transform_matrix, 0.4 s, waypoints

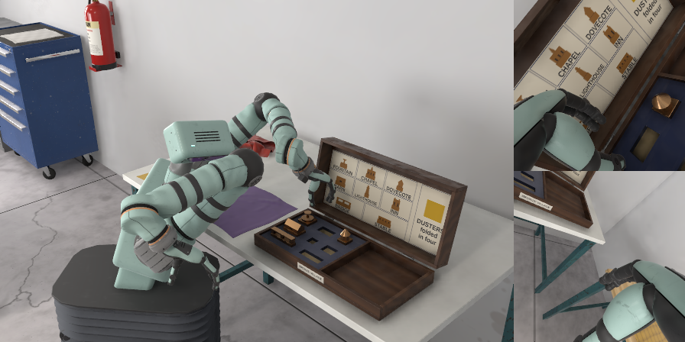R 258 -390 185, 0 0 -100, 100 0 0, 81, tips 13 -10 103, 18 89 104, 3 90 105. L 541 89 135, 1 -1 -100, -86 -52 -1, 42, tips 13 -12 105, 18 -67 106, 4 -67 105. Base. Camera 520 -1407 953, -10 90 -43, 99 10 -3
right matrix: 0.000 1.000 -0.002 0.258 1.000 0.000 0.003 -0.390 0.003 -0.002 -1.000 0.185; gripper: 0.081; thumb: 0.013 -0.010 0.103; index: 0.018 0.089 0.104; middle: 0.003 0.090 0.105
left matrix: 0.515 -0.857 0.011 0.541 -0.857 -0.515 -0.007 0.089 0.012 -0.005 -1.000 0.135; gripper: 0.042; thumb: 0.013 -0.012 0.105; index: 0.018 -0.067 0.106; middle: 0.004 -0.067 0.105
base: 0.000 0.000 0.000

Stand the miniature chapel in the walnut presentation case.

right matrix: 0.001 1.000 -0.002 0.258 1.000 -0.001 0.002 -0.389 0.002 -0.002 -1.000 0.185
left matrix: 0.184 -0.983 0.003 0.439 -0.983 -0.184 -0.005 0.183 0.005 -0.002 -1.000 0.167
